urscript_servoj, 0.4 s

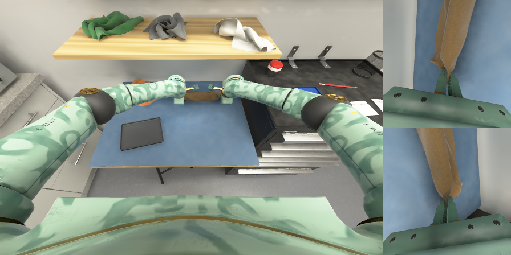R joints 73 24 -91 65 60 -58 -16, 663 -173 853, 56 0 -83, 83 1 56, 5. L joints 75 7 -97 54 62 -61 -7, 661 62 853, 56 0 -83, -83 0 -56, 6. Torso joints 359. Base. Head 0 58. Camera 128 0 1381, 53 0 -85, 0 -100 0
servoj([1.2727, 0.4182, -1.5904, 1.1361, 1.0495, -1.0159, -0.2761]) # right
rq_move(243) # right
servoj([1.3176, 0.1240, -1.6957, 0.9466, 1.0776, -1.0646, -0.1183]) # left
rq_move(240) # left
set_torso([0.359])
set_base([0.000, 0.000, 0.0000])
set_head([-0.0010, 1.0126])

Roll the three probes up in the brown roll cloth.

servoj([1.2892, 0.3988, -1.5907, 1.0903, 1.2248, -1.0815, -0.3666]) # right
rq_move(239) # right
servoj([1.3140, 0.1041, -1.6602, 0.8958, 1.2321, -1.1263, -0.2259]) # left
